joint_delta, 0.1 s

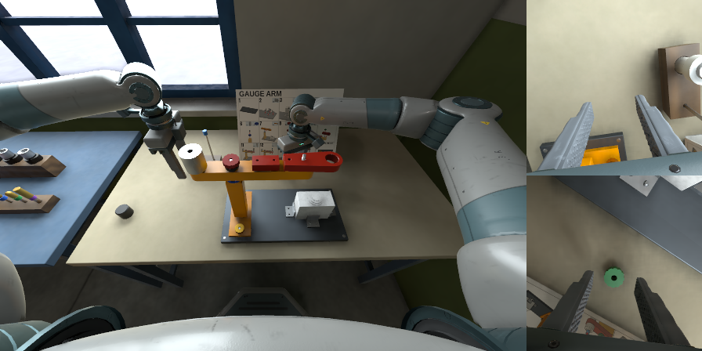R joints 88 29 -97 100 -93 83 -134, 602 -115 37, 0 -1 -100, -42 91 0, 57. L joints 97 52 -91 120 95 -91 -21, 520 258 141, 0 0 -100, 100 1 0, 57. Torso joints 651. Base. Head 0 50. Camera 133 1 564, 64 0 -77, 0 -100 0

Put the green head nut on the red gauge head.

R476498490494475481500500 B500500500 E500500
